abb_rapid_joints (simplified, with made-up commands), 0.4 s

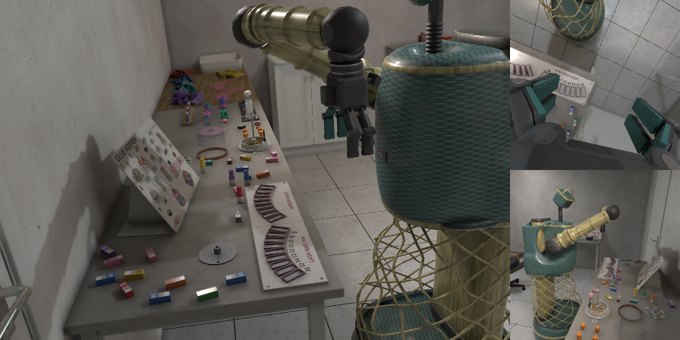R joints 120 -3 96 99 121 90 -77, 438 313 1117, 0 0 -100, 0 100 0, 112. Torso joints 519. Base. Camera 790 1151 1449, -17 -91 -38, -97 22 -9
MoveAbsJ [120.4,-2.6,96.4,98.7,120.7,89.8,-77.0], v10, fine, tool0;
g_MoveTo 111.9;
Set_torso [518.5];
Set_base [0.0,0.0,0.0];

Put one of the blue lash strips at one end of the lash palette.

MoveAbsJ [120.4,-2.5,96.1,98.7,120.6,89.6,-76.2], v10, fine, tool0;
g_MoveTo 71.9;
